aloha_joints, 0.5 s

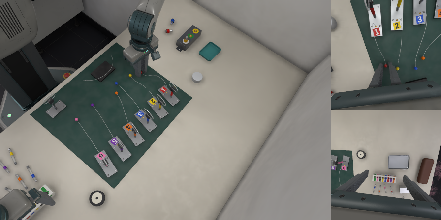R joints 105 40 -93 85 -79 98 -134, 670 -272 150, 0 0 -100, 0 -100 0, 128. L joints 105 62 -108 127 93 -81 63, 472 314 13, 0 -1 -100, -3 -100 1, 21. Torso joints 556. Camera 880 -82 869, -23 36 -90, 72 69 9
[1.840, 1.075, -1.892, 2.224, 1.622, -1.422, 1.099, 0.16, 1.839, 0.690, -1.628, 1.477, -1.377, 1.702, -2.347, 1.00, 0.556]

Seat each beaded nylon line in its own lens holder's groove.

[1.840, 1.073, -1.891, 2.220, 1.627, -1.424, 1.096, 0.07, 1.839, 0.690, -1.628, 1.477, -1.377, 1.702, -2.347, 1.00, 0.556]
